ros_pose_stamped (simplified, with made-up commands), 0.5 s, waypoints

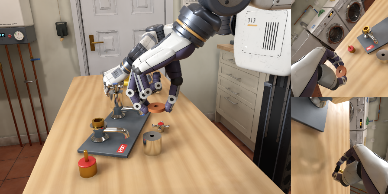R 598 -366 43, -3 -64 -77, 99 9 -11, 9, tips 16 28 124, 16 61 125, 6 45 63, -10 43 56, -22 42 50. L 716 188 202, 0 0 -100, -77 64 0, 27, tips 15 -25 124, 24 -67 125, 6 -67 126, -10 -43 57, -22 -42 51. Base. Camera 930 524 368, -46 -81 -35, -86 51 -4
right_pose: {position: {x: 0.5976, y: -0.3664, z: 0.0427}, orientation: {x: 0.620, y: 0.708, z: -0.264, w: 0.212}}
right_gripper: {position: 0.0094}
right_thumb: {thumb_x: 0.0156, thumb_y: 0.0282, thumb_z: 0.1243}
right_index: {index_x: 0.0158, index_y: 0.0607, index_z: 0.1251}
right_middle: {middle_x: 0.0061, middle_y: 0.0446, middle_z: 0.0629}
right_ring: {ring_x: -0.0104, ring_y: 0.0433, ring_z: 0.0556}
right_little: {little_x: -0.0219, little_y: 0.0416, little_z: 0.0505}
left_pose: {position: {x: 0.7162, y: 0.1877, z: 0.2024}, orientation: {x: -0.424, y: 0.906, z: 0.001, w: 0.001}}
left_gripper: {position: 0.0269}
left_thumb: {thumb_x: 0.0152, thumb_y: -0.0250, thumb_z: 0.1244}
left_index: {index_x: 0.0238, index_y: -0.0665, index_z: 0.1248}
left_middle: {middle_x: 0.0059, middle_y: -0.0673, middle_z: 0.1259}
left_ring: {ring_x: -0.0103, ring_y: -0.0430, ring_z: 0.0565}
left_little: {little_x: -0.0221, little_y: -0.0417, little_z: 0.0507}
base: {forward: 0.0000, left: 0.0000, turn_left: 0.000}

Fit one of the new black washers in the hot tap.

right_pose: {position: {x: 0.6018, y: -0.3632, z: 0.0236}, orientation: {x: 0.643, y: 0.659, z: -0.272, w: 0.280}}
right_gripper: {position: 0.0000}
right_thumb: {thumb_x: 0.0162, thumb_y: 0.0416, thumb_z: 0.1203}
right_index: {index_x: 0.0174, index_y: 0.0492, index_z: 0.1214}
right_middle: {middle_x: 0.0060, middle_y: 0.0446, middle_z: 0.0629}
right_ring: {ring_x: -0.0106, ring_y: 0.0436, ring_z: 0.0554}
right_little: {little_x: -0.0215, little_y: 0.0416, little_z: 0.0505}
left_pose: {position: {x: 0.7161, y: 0.1876, z: 0.2024}, orientation: {x: -0.424, y: 0.906, z: 0.000, w: 0.001}}
left_gripper: {position: 0.0117}
left_thumb: {thumb_x: 0.0148, thumb_y: -0.0336, thumb_z: 0.1228}
left_index: {index_x: 0.0232, index_y: -0.0636, index_z: 0.1245}
left_middle: {middle_x: 0.0058, middle_y: -0.0619, middle_z: 0.1242}
left_ring: {ring_x: -0.0104, ring_y: -0.0431, ring_z: 0.0566}
left_little: {little_x: -0.0216, little_y: -0.0415, little_z: 0.0508}
base: {forward: 0.0001, left: 0.0000, turn_left: 0.000}
